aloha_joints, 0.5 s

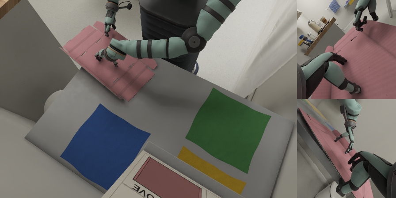R joints -37 35 -18 126 -9 -21 41, 255 -252 810, 39 8 -92, 90 19 39, 31, tips 13 9 91, 13 69 91, 5 37 62. L joints 53 1 -63 62 77 -57 -14, 399 -164 814, 1 -2 -100, -7 100 -2, 77, tips 13 4 104, 18 -86 105, 3 -86 105. Torso joints 315. Base. Camera 718 282 1598, -30 -21 -93, -51 86 -3
[0.922, 0.020, -1.095, 1.080, 1.342, -0.993, -0.243, 0.96, 0.013, 0.004, 0.104, 0.018, -0.086, 0.105, 0.003, -0.086, 0.105, -0.647, 0.606, -0.312, 2.191, -0.159, -0.364, 0.716, 0.38, 0.013, 0.009, 0.091, 0.013, 0.069, 0.091, 0.005, 0.037, 0.062, 0.315, 0.000, 0.000, 0.000]

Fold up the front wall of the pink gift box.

[0.923, 0.010, -1.100, 1.053, 1.336, -0.994, -0.241, 0.92, 0.015, 0.003, 0.104, 0.018, -0.086, 0.105, 0.002, -0.081, 0.107, -0.612, 0.686, -0.307, 2.281, -0.090, -0.486, 0.792, 0.37, 0.013, 0.011, 0.090, 0.012, 0.068, 0.091, 0.005, 0.037, 0.063, 0.314, 0.000, 0.000, 0.000]
